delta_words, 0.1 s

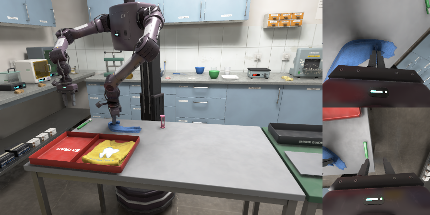R -565 357 1169, 0 100 0, -98 0 18, 40. L -305 477 1160, -12 96 25, -39 -28 88, 3. Base. Camera 509, -1 32 95, 100 2 0

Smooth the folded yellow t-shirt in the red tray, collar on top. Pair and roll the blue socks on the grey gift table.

R right 0 L right 2 down 4 near 5 tipaway 1 tipleft 1 close 3 B500500500
